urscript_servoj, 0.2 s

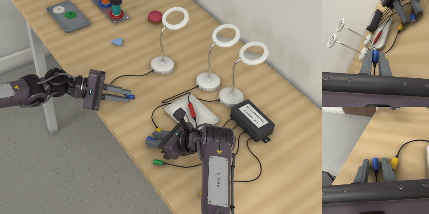R joints 80 48 -80 68 -54 39 -136, 641 -170 16, 19 81 -55, 97 -23 0, 27. L joints 90 21 -117 56 20 34 -141, 724 -49 69, 32 -93 -20, -51 0 -86, 13. Torso joints 530. Camera -186 -461 1106, 64 21 -74, 36 -93 4
servoj([1.4031, 0.8414, -1.4011, 1.1887, -0.9479, 0.6824, -2.3809]) # right
rq_move(193) # right
servoj([1.5700, 0.3593, -2.0462, 0.9727, 0.3424, 0.5953, -2.4585]) # left
rq_move(226) # left
set_torso([0.530])

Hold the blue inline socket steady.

servoj([1.3967, 0.8488, -1.3938, 1.2004, -0.9434, 0.6743, -2.3720]) # right
rq_move(255) # right
servoj([1.5704, 0.3594, -2.0461, 0.9730, 0.3417, 0.5955, -2.4577]) # left
rq_move(254) # left
